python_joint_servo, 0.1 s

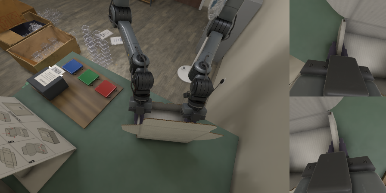R joints 8 7 -29 82 9 -59 20, 550 -121 861, 51 1 -86, 2 -100 0, 13. L joints 6 -3 -22 80 22 -55 1, 552 110 863, 53 1 -85, 2 -100 0, 14. Torso joints 581. Base. Camera 770 -116 1457, -52 2 -85, -10 99 8
right.servo_j([0.146, 0.115, -0.499, 1.429, 0.153, -1.029, 0.357])
right.gripper.move(0.013)
left.servo_j([0.099, -0.055, -0.388, 1.402, 0.389, -0.954, 0.022])
left.gripper.move(0.014)
torso.move(0.581)
base.move(0.000, 0.000, 0.000)

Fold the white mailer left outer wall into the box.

right.servo_j([0.131, 0.135, -0.530, 1.438, 0.191, -0.978, 0.361])
right.gripper.move(0.004)
left.servo_j([0.079, -0.055, -0.381, 1.367, 0.366, -0.883, 0.033])
left.gripper.move(0.013)
torso.move(0.580)
